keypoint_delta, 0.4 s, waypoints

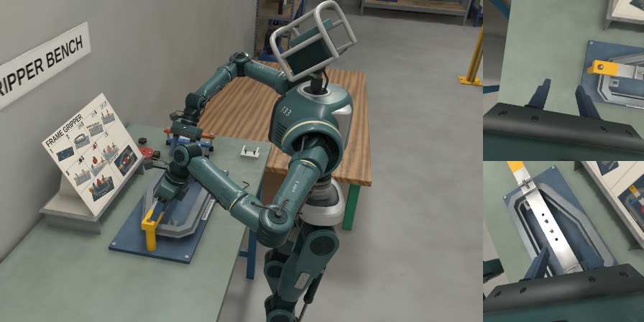R -190 901 1525, -26 85 -45, -87 0 49, 57. L -196 829 1084, -40 92 -2, 25 13 96, 49. Base. Camera 1086, 2 51 86, 100 -5 0

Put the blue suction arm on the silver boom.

R527490579441504519492504562 L500500500 B500500500
